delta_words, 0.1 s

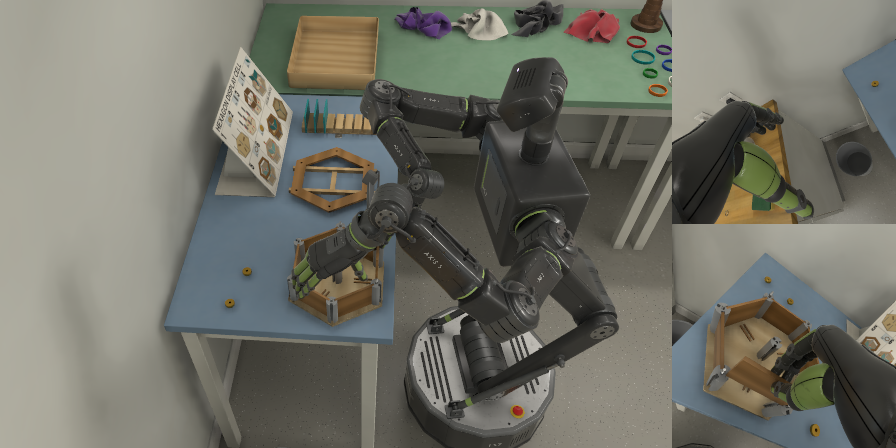R 70 1188 993, -1 100 -6, -99 -1 11, 2, tips 15 38 125, 24 54 126, 6 55 125, -10 43 56, -21 42 51. L -36 920 685, 1 100 0, 100 -1 9, 96, tips 15 12 123, 21 -106 124, 4 -106 125, -13 -107 122, -28 -104 102. Base. Camera 2207, -2 75 67, 100 3 0

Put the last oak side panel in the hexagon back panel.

R down 3 away 2 tipaway 0 close 2t502509498i499496498m500495498r500499500l500499500 L right 0 B500500500
